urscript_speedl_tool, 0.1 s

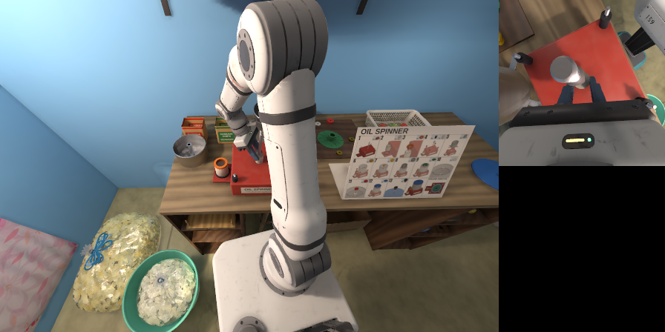R 33 550 476, 45 88 -16, -34 0 -94, 29. Base. Camera 689, 0 80 60, 100 0 0

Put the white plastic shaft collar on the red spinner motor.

speedl(in_tool([0.000, 0.000, 0.000, 0.00, 0.00, 0.00]), a=5)
rq_move(129)
set_base([0.000, 0.000, 0.00])
